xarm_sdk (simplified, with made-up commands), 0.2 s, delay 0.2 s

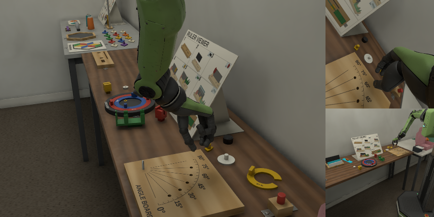R 299 -532 108, -10 -21 -97, 84 -55 3, 19, tips 15 30 124, 24 64 125, 7 64 125, -10 40 66. Base. Camera -412 -735 548, 84 35 -42, 38 -93 -2
arm.set_servo_cartesian([299.5, -531.5, 108.5, 178.0, 13.3, 56.4])
arm.set_gripper_position(171)
arm.move_thumb(15.2, 29.7, 123.9)
arm.move_index(23.6, 63.8, 125.3)
arm.move_middle(6.5, 64.2, 125.1)
arm.move_ring(-10.3, 40.1, 66.2)
base.move(0.0, 0.0, 0.0)

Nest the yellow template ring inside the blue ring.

arm.set_servo_cartesian([297.7, -547.7, 108.6, 174.4, 11.9, 49.6])
arm.set_gripper_position(201)
arm.move_thumb(15.2, 27.7, 123.9)
arm.move_index(23.6, 65.8, 125.3)
arm.move_middle(6.5, 64.4, 124.9)
arm.move_ring(-10.3, 40.1, 66.3)
